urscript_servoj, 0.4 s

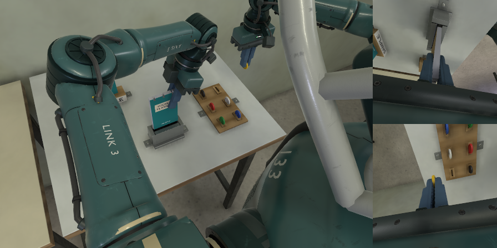R joints 81 43 -81 85 -96 91 -138, 526 -242 955, 0 2 -100, 1 100 2, 4. L joints 100 1 -112 74 -82 92 -21, 481 32 956, 0 36 -93, -100 1 0, 10. Torso joints 417. Base. Camera 53 215 1492, 52 -28 -81, -46 -89 2
servoj([1.4097, 0.7554, -1.4182, 1.4801, -1.6767, 1.5894, -2.4141]) # right
rq_move(247) # right
servoj([1.7366, 0.0206, -1.9516, 1.2916, -1.4306, 1.6092, -0.3660]) # left
rq_move(233) # left
set_torso([0.417])
set_base([0.000, 0.000, 0.0000])

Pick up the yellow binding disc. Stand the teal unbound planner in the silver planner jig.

rq_move(255) # right
servoj([1.6891, 0.0079, -1.9773, 1.2726, -1.4606, 1.5727, -0.3600]) # left
rq_move(254) # left
